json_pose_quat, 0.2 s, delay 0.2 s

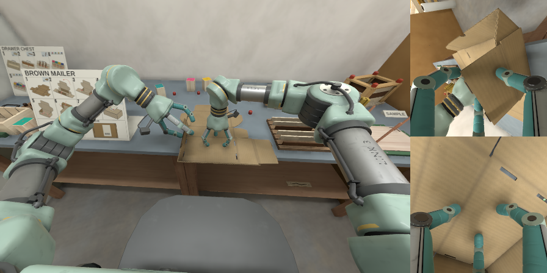R 532 -22 17, -1 0 -100, -100 -2 1, 68, tips 0 -43 146, 36 21 146, -36 21 147. L 469 89 140, 0 -70 -71, -9 71 -70, 68, tips 0 42 147, 36 -21 147, -36 -21 147. Base. Head 3 45. Camera 103 5 466, 71 4 -70, 5 -100 0
{"right": {"position": [0.532, -0.022, 0.017], "rotation": [0.002, 0.713, -0.701, -0.004], "gripper": 0.068, "thumb": [0.000, -0.043, 0.146], "index": [0.036, 0.021, 0.146], "middle": [-0.036, 0.021, 0.147]}, "left": {"position": [0.469, 0.089, 0.140], "rotation": [0.018, 0.041, -0.924, 0.380], "gripper": 0.068, "thumb": [0.000, 0.042, 0.147], "index": [0.036, -0.021, 0.147], "middle": [-0.036, -0.021, 0.147]}, "base": [0.000, 0.000, 0.000], "head": [0.051, 0.781]}

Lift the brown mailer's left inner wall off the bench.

{"right": {"position": [0.532, -0.023, 0.002], "rotation": [-0.001, 0.712, -0.702, 0.000], "gripper": 0.074, "thumb": [0.000, -0.042, 0.147], "index": [0.037, 0.023, 0.148], "middle": [-0.044, 0.020, 0.148]}, "left": {"position": [0.469, 0.113, 0.145], "rotation": [0.017, 0.041, -0.923, 0.382], "gripper": 0.067, "thumb": [0.000, 0.041, 0.146], "index": [0.037, -0.021, 0.147], "middle": [-0.037, -0.021, 0.147]}, "head": [0.049, 0.781]}
